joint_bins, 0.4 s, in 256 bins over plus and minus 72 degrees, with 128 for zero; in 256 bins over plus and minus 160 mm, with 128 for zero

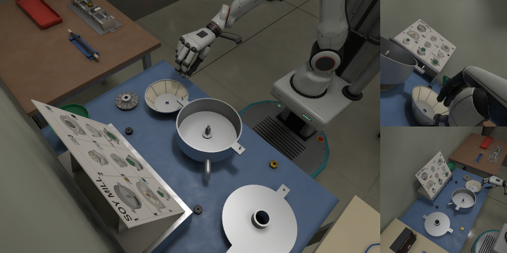R joints 61 16 122 74 69 -153, 522 -340 121, 53 5 -85, 84 7 53, 28, tips 21 42 177, 33 91 178, 9 91 178, -14 57 94, -30 55 84. Torso joints 372. Base. Camera 1032 284 888, -37 -42 -83, -78 62 4

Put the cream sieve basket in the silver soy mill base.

128 127 128 128 128 129 51 128 128 128 128 128 128 128 128 128 128 128 128 128 128 128 110 128 128 128
